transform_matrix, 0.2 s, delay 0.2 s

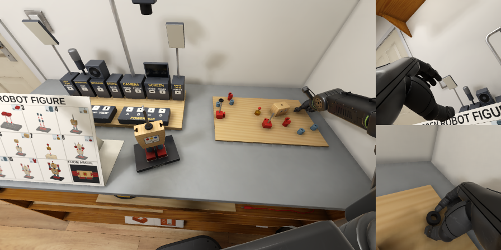R 557 -674 851, 39 15 -91, 36 -93 0, 18, tips 13 17 104, 13 59 105, 5 37 62, -8 33 55, -18 33 50. L 460 362 1183, 78 -19 -59, -62 -13 -77, 50, tips 13 -8 104, 17 -71 106, 3 -70 105, -11 -71 102, -23 -72 92. Base. Head -12 48. Camera 128 -16 1352, 65 -14 -74, -21 -98 0
right matrix: 0.846 0.360 0.393 0.557 0.326 -0.933 0.153 -0.674 0.422 -0.001 -0.907 0.851; gripper: 0.018; thumb: 0.013 0.017 0.104; index: 0.013 0.059 0.105; middle: 0.005 0.037 0.062; ring: -0.008 0.033 0.055; little: -0.018 0.033 0.050
left matrix: -0.068 -0.619 0.783 0.460 -0.974 -0.130 -0.187 0.362 0.218 -0.775 -0.594 1.183; gripper: 0.050; thumb: 0.013 -0.008 0.104; index: 0.017 -0.071 0.106; middle: 0.003 -0.070 0.105; ring: -0.011 -0.071 0.102; little: -0.023 -0.072 0.092
base: 0.000 0.000 0.000
head: -0.217 0.837

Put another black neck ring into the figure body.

right matrix: 0.846 0.359 0.394 0.558 0.327 -0.933 0.150 -0.675 0.421 0.002 -0.907 0.849; gripper: 0.000; thumb: 0.013 0.022 0.104; index: 0.013 0.052 0.105; little: -0.018 0.033 0.049
left matrix: -0.068 -0.619 0.783 0.460 -0.974 -0.129 -0.187 0.361 0.217 -0.775 -0.594 1.183; thumb: 0.012 -0.008 0.104; index: 0.018 -0.071 0.106
base: 0.000 0.000 -0.001
